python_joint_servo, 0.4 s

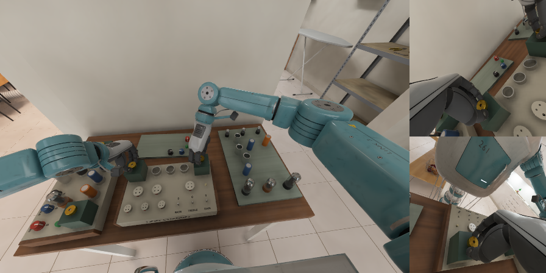R joints 86 15 -86 72 117 -87 -90, 438 -24 131, 0 0 -100, -83 56 0, 21, tips 15 26 125, 21 65 126, 4 60 126. L joints 66 63 -71 133 42 -74 62, 436 218 130, 0 0 -100, -99 17 0, 19, tips 15 -29 124, 21 -64 126, 4 -61 125. Torso joints 316. Base. Head -6 47. Camera 145 -8 551, 68 -7 -73, -11 -99 0
right.servo_j([1.506, 0.254, -1.507, 1.251, 2.041, -1.525, -1.576])
right.gripper.move(0.021)
right.move_thumb(0.015, 0.026, 0.125)
right.move_index(0.021, 0.065, 0.126)
right.move_middle(0.004, 0.060, 0.126)
left.servo_j([1.144, 1.101, -1.235, 2.329, 0.732, -1.289, 1.075])
left.gripper.move(0.019)
left.move_thumb(0.015, -0.029, 0.124)
left.move_index(0.021, -0.064, 0.126)
left.move_middle(0.004, -0.061, 0.125)
torso.move(0.316)
base.move(0.000, 0.000, 0.000)
head.move(-0.108, 0.812)

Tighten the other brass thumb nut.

right.servo_j([1.521, 0.521, -1.567, 1.666, 1.847, -1.006, -0.770])
right.gripper.move(0.003)
right.move_thumb(0.017, 0.045, 0.120)
right.move_index(0.020, 0.052, 0.122)
right.move_middle(0.005, 0.055, 0.123)
left.servo_j([1.252, 1.191, -1.307, 2.106, 1.382, -0.883, -0.038])
left.gripper.move(0.003)
left.move_thumb(0.016, -0.045, 0.120)
left.move_index(0.021, -0.052, 0.122)
left.move_middle(0.005, -0.057, 0.123)
